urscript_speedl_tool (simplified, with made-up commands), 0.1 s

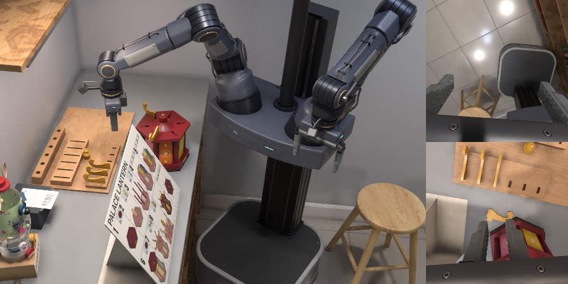R -268 1091 1456, 1 100 0, -22 0 98, 22. L 335 983 1189, 0 100 0, -82 0 58, 110. Base. Camera 1292, 3 62 79, 100 -5 0

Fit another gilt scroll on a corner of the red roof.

right: speedl(in_tool([0.076, -0.003, 0.112, 0.00, 0.03, 0.56]), a=5)
right: rq_move(204)
left: speedl(in_tool([0.000, 0.000, 0.000, 0.00, 0.00, 0.00]), a=5)
left: rq_move(0)
set_base([0.000, 0.000, 0.00])
